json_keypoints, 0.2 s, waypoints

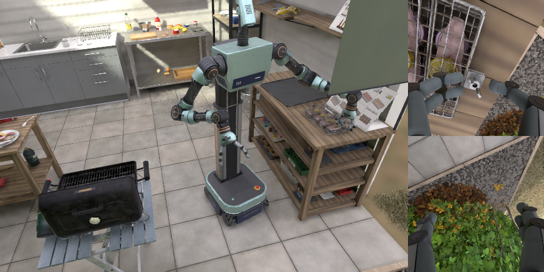R 429 -298 961, 57 0 -82, 46 83 32, 126, tips 0 -75 146, 12 74 147, -12 74 147. L 438 570 846, 0 0 -100, 100 6 0, 37, tips 0 28 130, 12 -26 131, -12 -27 130. Base. Camera 1306 -874 1870, -74 34 -58, 46 89 -6
{"right": {"points": [359.8, -298.0, 1059.5, 395.2, -358.4, 937.7, 462.1, -237.3, 984.7], "thumb": [0.0, -74.9, 145.6], "index": [11.5, 73.7, 146.7], "middle": [-11.5, 73.7, 146.7]}, "left": {"points": [438.4, 570.2, 965.7, 466.6, 571.7, 845.6, 409.7, 568.4, 845.8], "thumb": [0.0, 27.6, 129.8], "index": [11.5, -26.3, 130.7], "middle": [-11.5, -26.7, 130.5]}, "base": [0.0, 0.0, 0.000]}

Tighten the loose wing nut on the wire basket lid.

{"right": {"points": [360.1, -297.9, 1059.5, 395.4, -358.3, 937.6, 462.4, -237.3, 984.6], "index": [11.5, 73.6, 146.8], "middle": [-11.5, 73.6, 146.8]}, "left": {"points": [438.6, 570.2, 965.7, 461.4, 571.3, 845.7, 415.2, 568.7, 845.8], "thumb": [0.0, 20.6, 129.8], "index": [11.5, -21.3, 130.7], "middle": [-11.5, -21.7, 130.5]}, "base": [-0.2, -0.1, 0.000]}
